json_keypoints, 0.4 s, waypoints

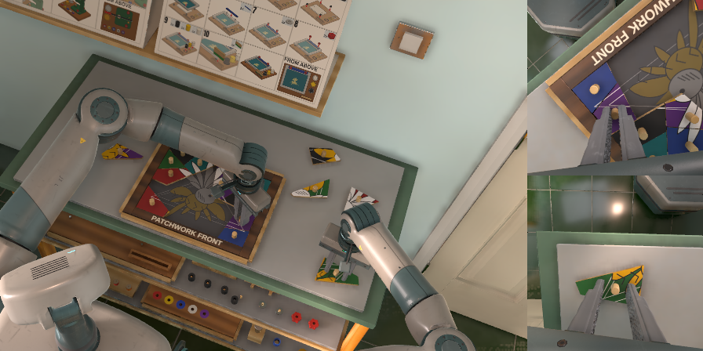R 538 -395 38, 0 0 -100, 12 99 0, 36. L 581 -119 45, 0 1 -100, 50 87 0, 12. Base. Camera -192 -312 1451, 54 11 -83, 34 -93 10
{"right": {"points": [537.1, -395.0, 158.1, 534.2, -422.3, 38.0, 541.0, -367.1, 38.2]}, "left": {"points": [581.6, -119.3, 165.4, 589.3, -105.0, 45.4, 573.6, -132.5, 45.3]}, "base": [0.0, 0.0, 0.000]}

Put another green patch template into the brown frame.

{"right": {"points": [537.1, -394.7, 157.9, 536.3, -404.3, 37.9, 538.7, -384.5, 38.0]}, "left": {"points": [582.1, -120.8, 165.4, 592.5, -101.7, 45.5, 571.4, -138.8, 45.3]}}
